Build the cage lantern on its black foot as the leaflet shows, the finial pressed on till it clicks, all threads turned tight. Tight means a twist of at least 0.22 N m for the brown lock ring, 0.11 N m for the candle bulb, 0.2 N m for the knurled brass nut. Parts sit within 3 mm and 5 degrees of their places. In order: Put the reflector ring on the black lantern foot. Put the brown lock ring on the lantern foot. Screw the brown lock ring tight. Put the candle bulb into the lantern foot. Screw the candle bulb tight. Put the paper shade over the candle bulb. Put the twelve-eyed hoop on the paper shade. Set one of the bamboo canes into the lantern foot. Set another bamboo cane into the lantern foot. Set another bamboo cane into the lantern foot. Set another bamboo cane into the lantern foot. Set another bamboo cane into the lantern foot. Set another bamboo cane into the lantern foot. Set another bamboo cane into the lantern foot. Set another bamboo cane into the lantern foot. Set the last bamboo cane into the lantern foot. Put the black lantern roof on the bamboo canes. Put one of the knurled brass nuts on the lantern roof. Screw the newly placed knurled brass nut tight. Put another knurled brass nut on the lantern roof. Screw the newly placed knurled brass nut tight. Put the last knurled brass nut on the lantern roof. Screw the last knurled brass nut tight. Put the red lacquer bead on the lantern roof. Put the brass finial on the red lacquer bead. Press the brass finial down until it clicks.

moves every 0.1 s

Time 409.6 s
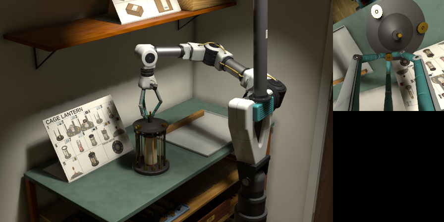C522 R479717760500600500401500514017t500485698i515508699m488506699e556654803

R501498499500569500500t500518493
R501498499500573500500i473485488m524487489
R501498498500574500500e503491499
R502498498500575500500t500520493i471485488m525487489
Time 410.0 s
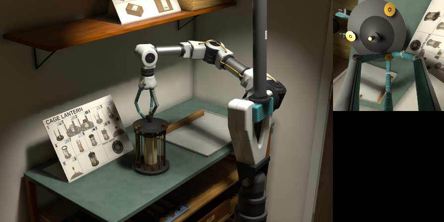C522 R479717760500600500442500581017t500485698i515508699m489506699e557651803

R502498498500575500500t500523492i468483486m528485487
R501499498500575500500t500524491i466482484m530484485e503489498
R501498498500575500500
R501498498500575500500t500524490i465482483m530484485
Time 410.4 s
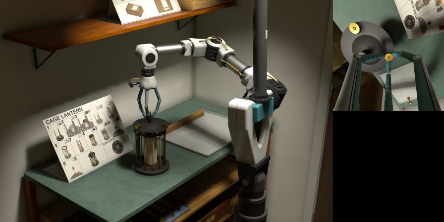C522 R480717760500600500523500597017t500485698i515508699m489506699e558647802

R501498498500575500500
R501498498500575500500
R500498498500575500500e503487496
R500498498500575500500
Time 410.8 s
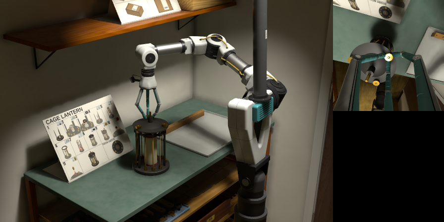C522 R479717759500600499588501548017t500485698i515508699m489506699e559644801

R501498499500575500500
R501498499500575499500
R501498499500575499500e502485493
R501498499500563499500
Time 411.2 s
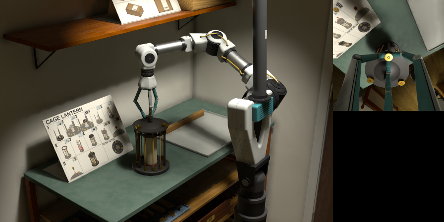C522 R479717759500600499594500466017t500485698i515508699m489506699e559639799

R501498499501540500500
R502498499
R502498499500506500500
hold
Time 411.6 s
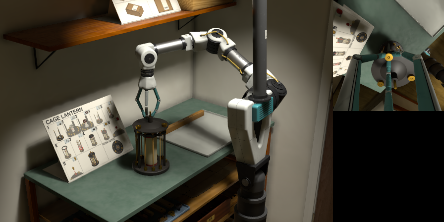C522 R479717759500600500583500444017t500485698i515507699m489507699e560636797

hold
R503498499500516500500
R502498499500531500500
R502498499500544500500i464484484
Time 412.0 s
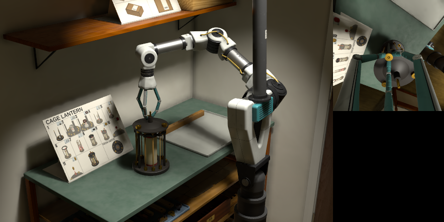C522 R478717759499600499570500428017t500485698i516507699m490507699e560636797

R502498499500546499500
R503498499501534499500
R503498499501519499500t501524491i463486483m528481485
hold
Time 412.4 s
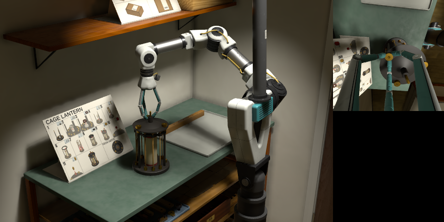C522 R478717760500600500540500409017t500485698i517505700m491508699e560633796

R503498498500503500500t501524491i461488483m526480486
hold
hold
Rt501524491i460489483m526479486
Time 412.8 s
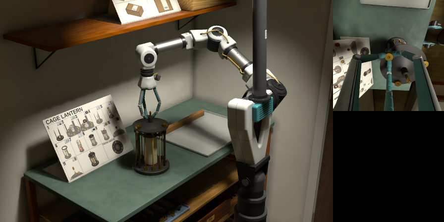C522 R478717760500600500539500408017t500485698i517506700m491508699e560633796

hold
R503498498500510500500
R503498498500529500500
R503498498500536500500t501524491i460490483m526478486e500491494
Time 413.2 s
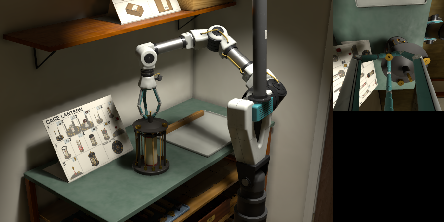C522 R478717760499600500523500403017t500485698i517506700m491508699e560633796

R503498498500528499500
hold
Rt501524491i459491482m525477485
Rt501524491
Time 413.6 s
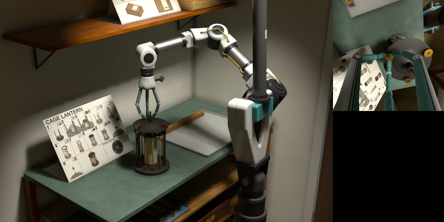C522 R478717760500600500506500400017t500485698i517506700m490508699e561631794

Rt501524491i459492482
R503498497500502500500t501524491
R503498497500509500500t502524491m525477485
R503498497500516500500t502524491i458492482
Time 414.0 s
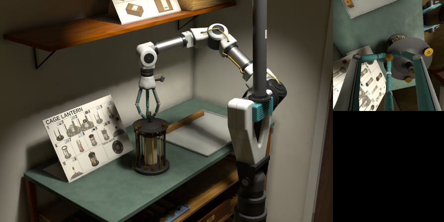C522 R478717760499600500501500400017t500485698i516506700m490507699e561630794

R502498497500515500500t502523491i458493482m525476485
Rt502523491
R502498496t502523491
Rt502523491
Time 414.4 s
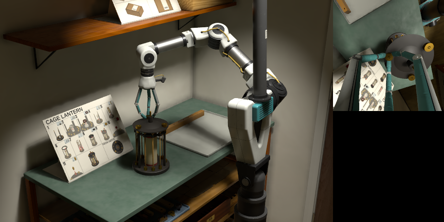C522 R478717760499600500490500400017t500485698i516506700m490507699e561630794

Rt502523491i457494482
Rt502524491m524476485
Rt501512496i479494493m513488494
R502497496t500499500i500499500m501500500
Ri501501500m499501500
Rt500499500
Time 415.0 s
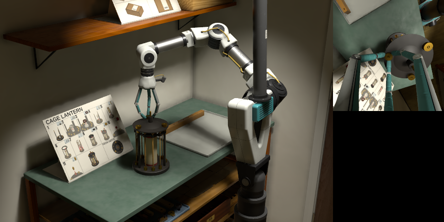C522 R479716760499600500490500401022t500482699i518506700m488508699e561629794

R502498497t500500499i501502500m499501500
Rt500499500i502502500m498501500
R501493498t500499499i503502500m498501499
R501483498
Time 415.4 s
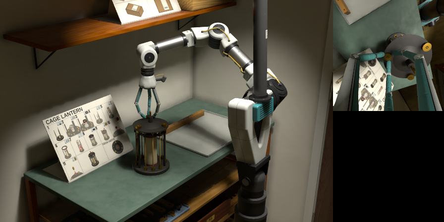C522 R479715760500600500490500401027t500480698i521509700m486509699e561629794

R507477504501497499500
R519478513501492499500i500501500m498501501
R534487524502485498500t500500501i499501500m496502501
R548500535502479498500t500499502i498501500
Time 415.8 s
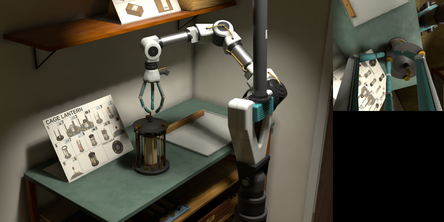C522 R486709764501600501500501400029t500480698i520510700m483511699e566627796

R557511542502474498500e551508537
R562517546502472497500i499501500m499500500e556512538
R564518547502471497500t500499500e559515536
R564518546502471496500e560519533
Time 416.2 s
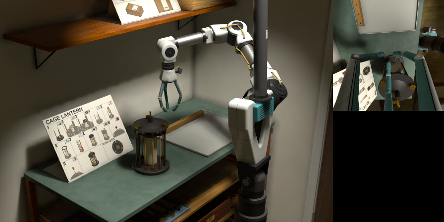C522 R506715780502600504531503405030t500478700i519511700m482511700e584630808

R564519546502471496500e561522530
R564519546501471495500e562524526
R564519547501471495500
R564518547501471495500
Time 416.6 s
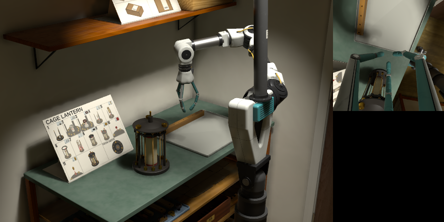C522 R528721796505600506561502421031t500478700i519511700m482511700e606637817

R564519547501471495500
R564519546501471495500e568531509
R564519546501471495500
R564519546501471494500
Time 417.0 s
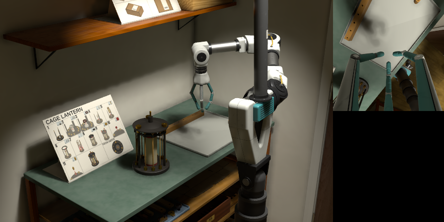C522 R549728812507599509583499445031t500478700i519511700m482511700e628647820

R564520545501471494500
R563520546501471494500
R564520545501471494500
R564520546500471493500
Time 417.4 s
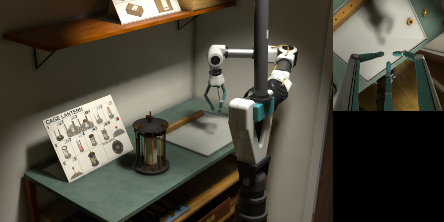C522 R568734825510599511595494471031t500478700i519511700m482511700e650661818

R565520546500471493500
R564520546500471493500
R564520545500471493500
R565521545500471493500
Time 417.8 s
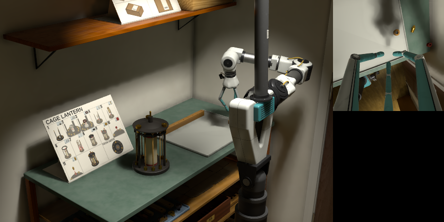C522 R589741841512598514599487503031t500478700i519511700m482511700e667677811

R565521545499471492500
R565521545499471492500
R565520545499471492500
R565520545499471492500
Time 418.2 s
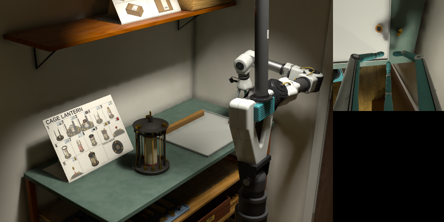C522 R611748856515597517592480535031t500478700i519511700m482511700e678687802

R564520545499471492500e521516478
R563520544499472491500e516513482
R558518541499474492500e512510486
R551515535499477493500e508507490
